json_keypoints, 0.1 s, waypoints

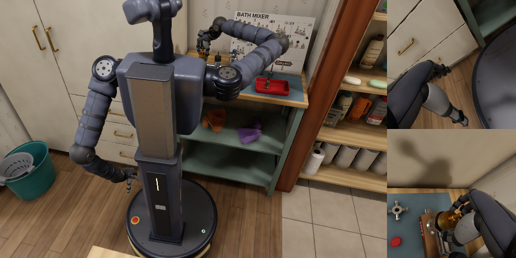R 571 -79 973, 0 0 -100, 71 70 0, 29, tips 15 17 124, 16 77 126, 6 45 63, -10 43 56, -22 42 51. L 68 242 409, 0 0 -100, -100 0 0, 96, tips 15 12 123, 21 -106 124, 4 -106 125, -13 -107 122, -28 -104 102. Base. Camera -770 -228 1673, 72 10 -68, 16 -99 1
{"right": {"points": [571.4, -79.0, 1092.7, 553.4, -96.5, 972.8, 588.4, -61.7, 972.6], "thumb": [14.7, 16.6, 124.4], "index": [15.6, 76.8, 125.6], "middle": [6.1, 44.7, 62.8], "ring": [-9.9, 42.5, 56.0], "little": [-22.1, 41.7, 50.8]}, "left": {"points": [68.4, 241.6, 528.8, 10.4, 241.7, 408.8, 126.4, 241.6, 408.8], "thumb": [15.0, 12.0, 123.1], "index": [21.1, -105.7, 124.2], "middle": [4.0, -106.2, 125.3], "ring": [-12.5, -106.9, 121.5], "little": [-28.1, -104.4, 102.2]}, "base": [0.0, 0.0, 0.000]}

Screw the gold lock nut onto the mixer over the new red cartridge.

{"right": {"points": [570.4, -77.6, 1092.9, 563.8, -101.2, 972.8, 577.1, -53.6, 972.9], "thumb": [14.8, 16.3, 124.4], "index": [15.6, 76.9, 125.6], "middle": [6.2, 45.0, 63.0], "ring": [-10.0, 42.7, 55.9], "little": [-21.4, 40.8, 51.4]}, "left": {"points": [67.4, 241.9, 528.3, 9.4, 241.9, 408.3, 125.4, 241.9, 408.4]}, "base": [-0.1, 0.1, 0.000]}
